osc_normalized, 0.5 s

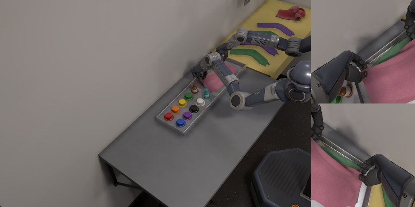R 664 -129 847, -5 7 -100, 100 2 -5, 4, tips 15 38 123, 23 58 125, 6 58 124, -10 41 61, -22 40 55. L 675 70 851, -6 -7 -100, -99 10 5, 5, tips 15 -38 123, 23 -58 125, 6 -59 125, -10 -41 62, -21 -40 56. Base. Camera -180 1290 2207, 50 -48 -72, -76 -64 -11

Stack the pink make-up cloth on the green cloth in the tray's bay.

[0.000, 0.000, 0.000, 0.000, 0.000, 0.000, 0.71, 0.000, -0.001, -0.003, 0.000, 0.001, -0.001, -0.001, 0.002, -0.002, 0.001, -0.001, 0.020, 0.002, 0.000, 0.008, 0.000, 0.000, 0.000, 0.000, 0.000, 0.000, 0.70, 0.000, 0.002, -0.004, 0.000, 0.000, 0.000, 0.000, 0.000, 0.000, 0.000, -0.001, 0.024, -0.005, 0.006, 0.024, 0.000, 0.000, 0.000]
